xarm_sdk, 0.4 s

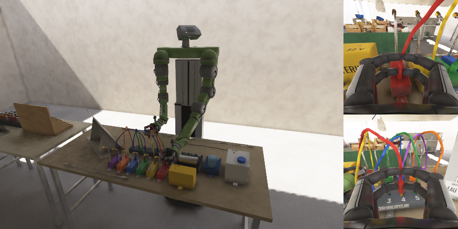R 483 -176 152, 99 -12 -5, -12 -99 0, 0, tips 19 -8 129, 18 7 129, -18 12 129, -18 -12 129. L 682 17 81, 98 -19 -5, -20 -98 -1, 0, tips 18 9 130, 18 -5 130, -18 -12 130, -18 12 130. Base. Camera 1649 408 827, -88 -30 -38, -31 95 -3
right.set_servo_cartesian([483.3, -175.9, 151.8, 178.5, -87.3, -5.5])
right.set_gripper_position(0)
right.move_thumb(19.0, -7.8, 129.4)
right.move_index(18.4, 7.3, 129.4)
right.move_middle(-18.4, 11.9, 129.0)
right.move_ring(-18.4, -11.8, 129.2)
left.set_servo_cartesian([681.7, 17.2, 80.7, -168.2, -86.9, -23.1])
left.set_gripper_position(0)
left.move_thumb(18.1, 9.5, 130.5)
left.move_index(18.4, -5.4, 129.8)
left.move_middle(-18.4, -12.1, 129.7)
left.move_ring(-18.4, 11.6, 129.5)
base.move(0.0, 0.0, 0.0)

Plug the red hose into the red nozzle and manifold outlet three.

right.set_servo_cartesian([484.8, -175.9, 151.1, 178.7, -87.1, -5.7])
right.move_thumb(18.8, 9.4, 116.2)
right.move_index(18.4, -19.3, 108.5)
right.move_middle(-18.4, -13.9, 110.1)
right.move_ring(-18.4, 15.1, 110.2)
left.set_servo_cartesian([676.4, 20.0, 61.9, -192.6, -86.4, 1.3])
left.move_thumb(18.3, -9.3, 115.4)
left.move_index(18.4, 21.1, 107.2)
left.move_middle(-18.4, 15.0, 108.5)
left.move_ring(-18.4, -14.8, 108.8)
